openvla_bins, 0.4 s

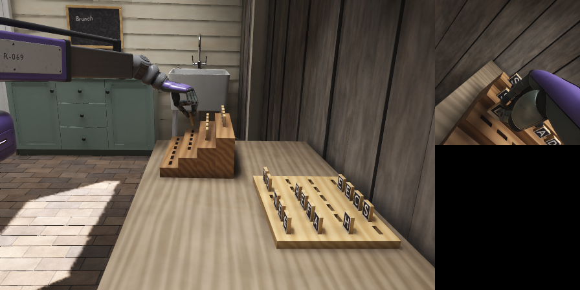R -97 -112 1253, 30 93 19, 95 -31 0, 4, tips 16 40 122, 22 60 122, 4 58 125, -9 31 78, -18 32 70. Base. Camera 382, 3 -96 -29

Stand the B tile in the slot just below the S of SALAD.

128 135 130 128 128 128 0 128 128 128 128 128 128 128 128 128 128 128 128 128 128 128 128 128 128
